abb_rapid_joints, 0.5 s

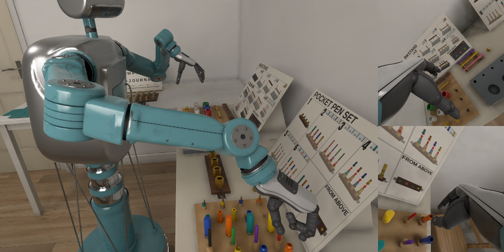R joints 97 70 -106 76 -116 45 -129, 573 -562 102, 3 -1 -100, 87 -50 3, 13, tips 15 28 124, 15 67 126, 7 44 74. L joints 51 48 -23 143 52 -115 56, 409 238 225, 0 0 -100, -100 0 0, 96, tips 15 12 123, 21 -106 124, 4 -106 125. Torso joints 286. Base. Camera 388 -909 492, 0 92 -40, 100 -3 -7
T_ROB_R: MoveAbsJ [97.4,70.3,-105.6,75.6,-116.4,44.6,-129.1], vmax, fine, tool0;
T_ROB_R: g_MoveTo 12.8;
T_ROB_R: Set_thumb [14.7,27.6,124.4];
T_ROB_R: Set_index [15.5,66.9,125.6];
T_ROB_R: Set_middle [6.6,43.8,74.0];
T_ROB_L: MoveAbsJ [51.2,47.7,-23.2,143.4,52.2,-115.0,55.9], vmax, fine, tool0;
T_ROB_L: g_MoveTo 96.0;
T_ROB_L: Set_thumb [15.2,12.0,123.1];
T_ROB_L: Set_index [21.2,-105.7,124.2];
T_ROB_L: Set_middle [4.1,-106.2,125.3];
Set_torso [286.2];
Set_base [0.0,0.0,0.0];

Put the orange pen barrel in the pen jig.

T_ROB_R: MoveAbsJ [96.1,69.9,-105.8,75.3,-117.5,43.3,-127.8], vmax, fine, tool0;
T_ROB_R: g_MoveTo 12.9;
T_ROB_R: Set_thumb [14.9,27.7,124.4];
T_ROB_R: Set_index [14.6,66.8,125.6];
T_ROB_R: Set_middle [6.6,43.2,73.6];
Set_base [-0.1,-0.1,0.0];
